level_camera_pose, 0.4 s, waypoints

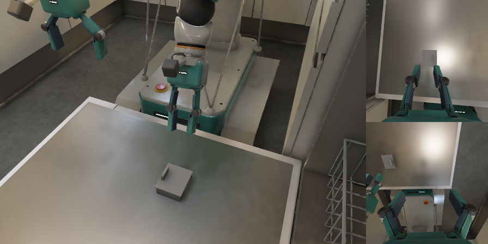R -213 287 520, 0 100 0, -92 0 39, 96. L -11 413 436, -13 86 -49, -92 8 39, 31. Camera 564, -1 68 73, 100 2 0
R447572380500600500408500539096 L497603359487586451408508539031

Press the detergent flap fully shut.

L498602360486586452408508539096
